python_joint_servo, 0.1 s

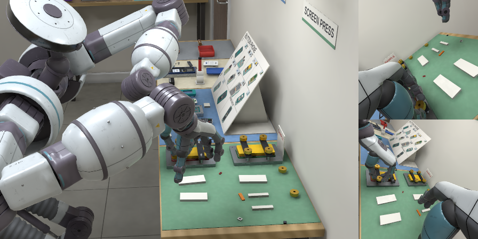R joints -8 99 61 118 112 -65 -13, 611 -349 164, -1 0 -100, 66 75 0, 119, tips 21 -14 152, 33 130 154, 9 130 154. L joints 149 21 -103 132 64 -84 110, 562 -96 60, 5 0 -100, -99 9 -5, 13, tips 21 -38 152, 34 -74 155, 8 -69 154. Torso joints 275. Camera 593 -1417 838, -2 89 -45, 100 1 -2
right.servo_j([-0.132, 1.722, 1.060, 2.063, 1.956, -1.141, -0.232])
right.gripper.move(0.119)
right.move_thumb(0.021, -0.014, 0.152)
right.move_index(0.033, 0.130, 0.154)
right.move_middle(0.009, 0.130, 0.154)
left.servo_j([2.608, 0.366, -1.803, 2.311, 1.119, -1.468, 1.915])
left.gripper.move(0.013)
left.move_thumb(0.021, -0.038, 0.152)
left.move_index(0.034, -0.074, 0.155)
left.move_middle(0.008, -0.069, 0.154)
torso.move(0.275)

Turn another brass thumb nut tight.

right.servo_j([-0.131, 1.722, 1.060, 2.064, 1.955, -1.142, -0.232])
right.move_index(0.034, 0.130, 0.153)
left.servo_j([2.594, 0.420, -1.799, 2.330, 1.076, -1.366, 1.758])
left.gripper.move(0.000)
left.move_thumb(0.025, -0.065, 0.143)
left.move_index(0.031, -0.057, 0.148)
left.move_middle(0.008, -0.058, 0.148)
